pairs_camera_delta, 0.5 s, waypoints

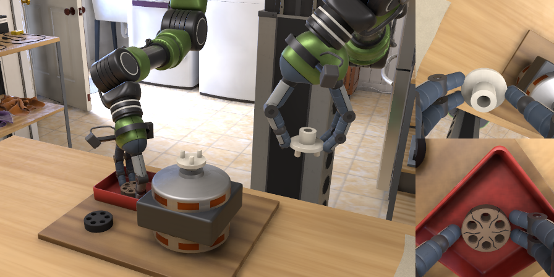R -152 98 964, -1 92 39, -46 -35 82, 53, tips 0 -35 146, 12 35 147, -12 35 147. L 143 0 684, -1 92 39, -100 -2 4, 42, tips 0 30 145, 12 -29 147, -12 -29 147. Base. Camera 504, 1 -92 -39

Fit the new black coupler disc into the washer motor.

R: position x=-1 y=-30 z=-15 grip=+7 thumb thumb_x=+0 thumb_y=-4 thumb_z=+0 index index_x=+0 index_y=+4 index_z=+0 middle middle_x=+0 middle_y=+2 middle_z=+0 | L: position x=+0 y=+0 z=+0 grip=-15 thumb thumb_x=+0 thumb_y=-8 thumb_z=-1 index index_x=+0 index_y=+6 index_z=-2 middle middle_x=+0 middle_y=+7 middle_z=-1
